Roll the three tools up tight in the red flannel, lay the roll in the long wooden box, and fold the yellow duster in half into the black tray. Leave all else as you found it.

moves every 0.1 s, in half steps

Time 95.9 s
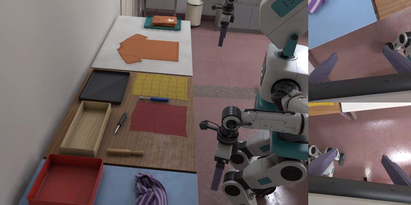C535 R614690681500600500531500595128e688631680 L570717437500600500531500595128e644643426

hold
B504500501
B514500505
B529500511
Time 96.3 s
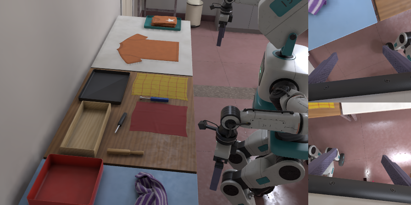C535 R609690682500600500530500595128e685631681 L568716437500600500530500595128e643643427

B542501516
B552501519
B557501521
L500500500 B559501522
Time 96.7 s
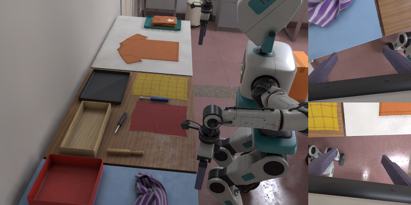C535 R579690684500600500524500597128e658631687 L553716438500600500524500597128e630643431

B558501521
B553501519
L500500500 B544501516
B532500512
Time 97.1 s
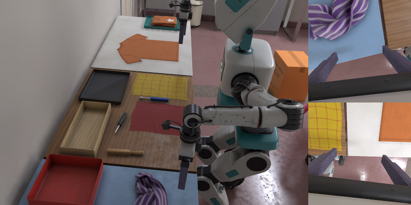C535 R550690685500600500519500598128e627631692 L538717437500600500519500598128e614643435

B518500507
hold
hold
hold
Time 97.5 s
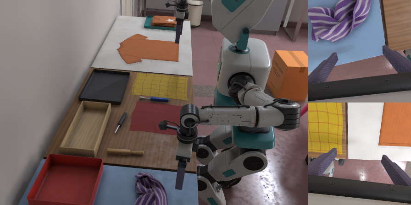C535 R548690685500600500518500598128e621631693 L537716437500600500518500598128e611643436

hold
hold
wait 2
E494494
E487486
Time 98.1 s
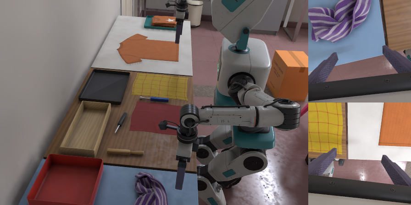C535 R547690685500600500518500598128e622631693 L536717437500600500518500598128e611643436

E484484
hold
hold
hold
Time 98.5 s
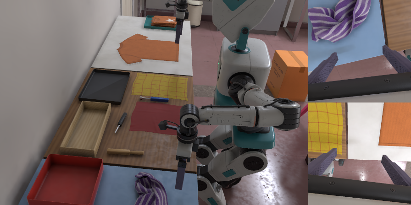C535 R547690685500600500518500598128e621631693 L536716437500600500518500598128e611643436

hold
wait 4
R502500502
R505502505498504500500
R508504509496506503500
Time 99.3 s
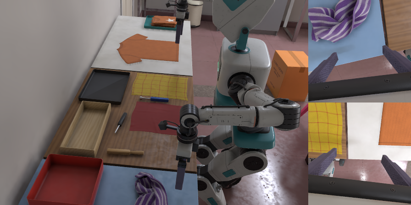C535 R548690686500600499520501598128e622632694 L536717437500600500518500598128e611643436

R511506512496508503500e520512506
R513510514494510503500e522514506
R513514516493510504500e526522509
R515518515491512506500e529530513
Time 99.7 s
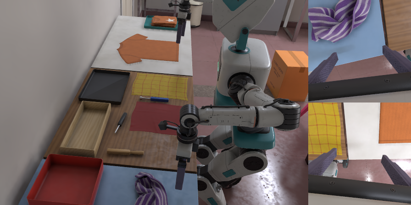C535 R551693689496600494527507596128e627636696 L536717437500600500518500598128e611643436

R517522513489514506500e529536515
R514526509487514505500e527540515
R511532506485514505500e525544513
R508538498483514505500
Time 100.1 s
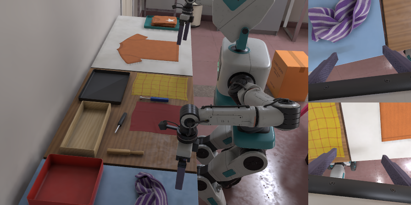C535 R554699691490598484537518591128e633645699 L536717437500600500518500598128e611643436

R502542487481514506500
R493548477478512504500
R483550467476510503500e496568513
R474550452474508503500e486570513
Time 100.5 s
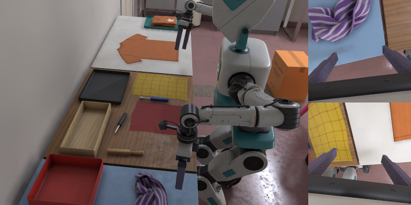C535 R552708686486594470543533584128e635661702 L536716437500600500518500598128e611643436

R465550436474504501500
R456546419474500501500e457578508
R451540406473498499500e447566502
R446528392477494498500e436558498
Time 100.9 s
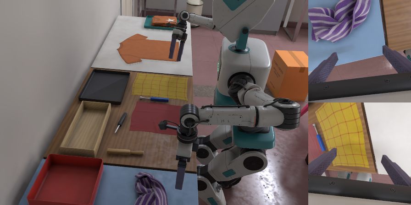C535 R542719666486585450544551574128e626677704 L536716437500600500518500598128e611643436

R444520383481490498500e421552493
R447510376485486497500e410540487
R456502372489482498500e405522482
R464496370495480497500e406512478
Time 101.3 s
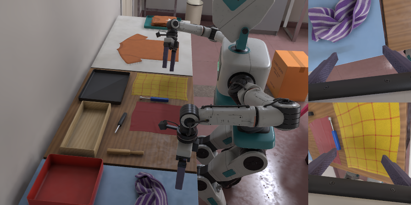C535 R531721638495581441536556574128e606686701 L536716437500600500518500598128e611643436

R473494373502480498500e403498472
R480492380506480499500e406484468
R491492390510480500500e409468463
R497496401516480501500e415458460
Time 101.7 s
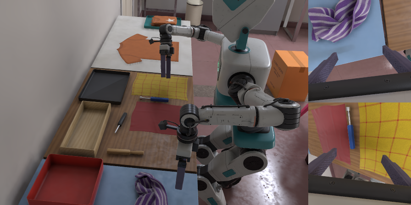C535 R528720612506585447525550583128e585683693 L536716437500600500518500598128e611643436

R503500414520482500500e420452455
R506502427523484502500e432444456
R507504442523486504500e440440455
R508506456525488505500e450436451
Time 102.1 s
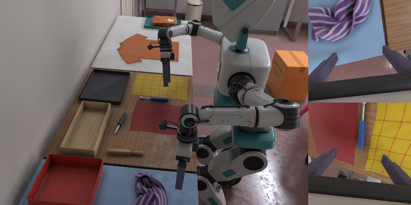C535 R530720597510593464514534593128e569671683 L536716437500600500518500598128e611643436

R506508468526490507500e461436455
R504510479526492507500e469440457
R502508489526494507500e473444456
R501510496524496508500e480452459
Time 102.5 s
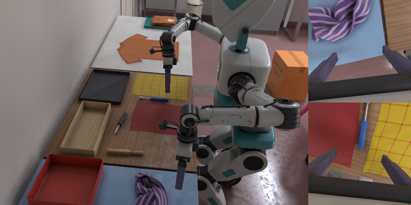C535 R530722593506599484507515599128e561657672 L536716437500600500518500598128e611643436

R498508500520496508500e487454464
R497506505518498507500e492458469
R497504507515500505500
R497502505511500504500e496476480
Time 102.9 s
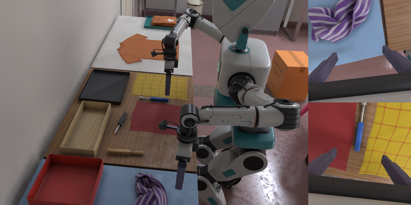C535 R530724594502600496505504600128e559649665 L536717437500600500518500598128e611643436

R499502504507498503500
R498500502504498501500
R500500500502500502500
R500500500
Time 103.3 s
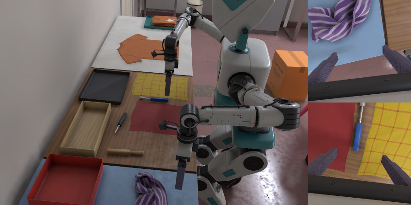C535 R530724595500600500505500600128e558646663 L536717437500600500518500598128e611643436

hold
hold
hold
L496502501
L487504505502498502500e491514494
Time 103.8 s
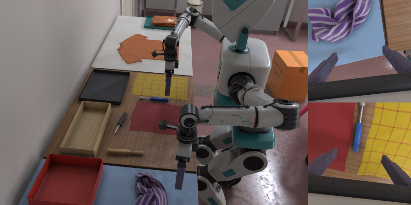C535 R530724595500600500505500600128e559647664 L536717437500600500518500598128e611643436

L476508511507496503500e483532487
L462510516509494502500e472550481
L451512522511494504500e455562480
L439510530511492504500e446562484
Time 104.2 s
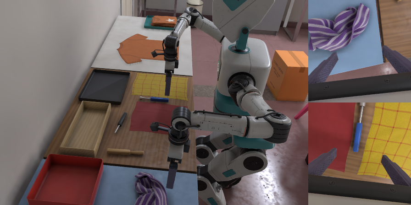C535 R530724595500600500505500600128e559646664 L528719441498600506515494599128e605653432

L430504540511492504500e431566489
L424496548511494502500e422564495
L421488554509496502500e413552505
L422480558505496503500
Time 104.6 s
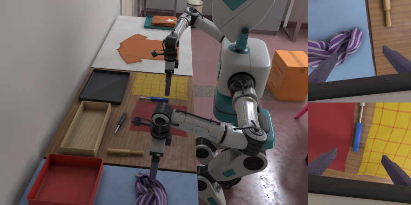C535 R530724595500600500505500600128e559646664 L510717452495599515510486599128e588667431

L426472559503496504500
Re500500500 L435466555e421516524
L446466549
L457468539498498502500
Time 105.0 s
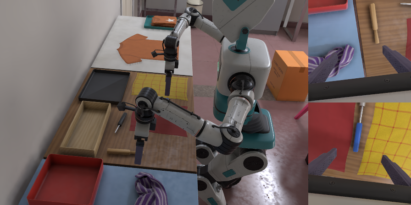C535 R530724595500600500505500600128e559647664 L496710463494599515508485599128e570671436

L471478530
L485486517
L495494507
hold
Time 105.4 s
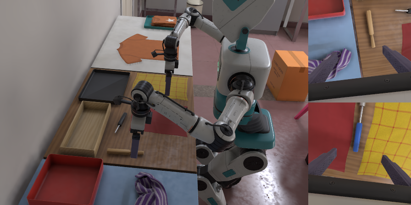C535 R530724595500600500505500600128e558647664 L493707467493599515507486599128e565671439

hold
hold
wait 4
R501512496500500500460 L488512513498498498486
R500522490500500500460 L475524527493498497460
